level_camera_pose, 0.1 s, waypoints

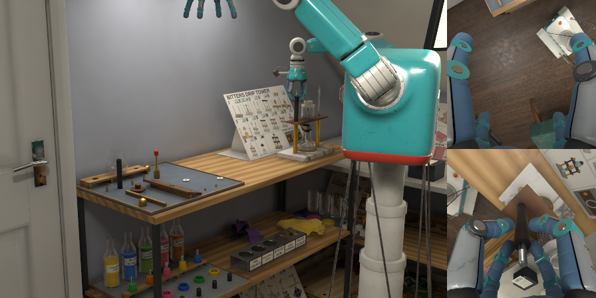R 302 376 2415, 1 100 1, 66 -1 75, 28, tips 0 -21 123, 21 0 123, 0 21 123, -20 0 123. L -39 28 1724, 0 100 0, 35 0 94, 126, tips 0 73 123, 73 0 123, 0 -73 123, -73 0 123. Base. Camera 1493, 0 24 97, 100 0 0
R575594854501600501566499575028t500500500i500500500m500500500r500500500 L490507681500600500535500594126t500500500i500500500m500500500r500500500 B500500500

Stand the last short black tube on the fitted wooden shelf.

R575583854500600500566500575033t500496500i505500500m500504500r495500500
